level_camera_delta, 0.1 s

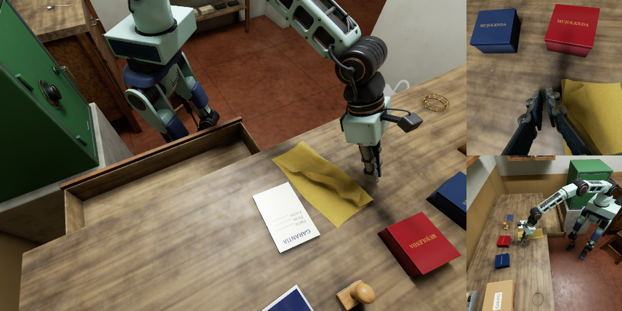R 325 485 274, 37 87 -33, -64 -1 -76, 9. Camera 1418, -3 82 57, 100 4 0

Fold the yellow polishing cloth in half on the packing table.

R490499501500492500491
